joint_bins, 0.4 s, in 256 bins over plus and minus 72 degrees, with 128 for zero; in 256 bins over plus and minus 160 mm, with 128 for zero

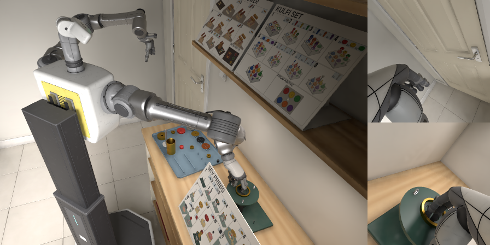R joints 11 91 -53 97 -124 76 -37, 293 -667 101, -2 -2 -100, -46 -89 2, 54, tips 13 15 134, 26 85 135, 8 85 136, -11 46 60. L joints 97 47 -71 92 -112 93 -97, 661 82 488, 0 0 -100, -94 -35 0, 104, tips 9 10 133, 25 -112 135, 6 -113 135, -11 -113 131. Torso joints 926. Base. Camera -555 -843 1083, 70 39 -59, 49 -87 1

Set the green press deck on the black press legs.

128 128 128 128 128 128 128 157 128 97 134 129 146 130 130 146 132 128 128 128 128 128 128 128 128 128 128 255 128 128 128 128 128 128 128 128 128 128 128 128 128 128 128 128
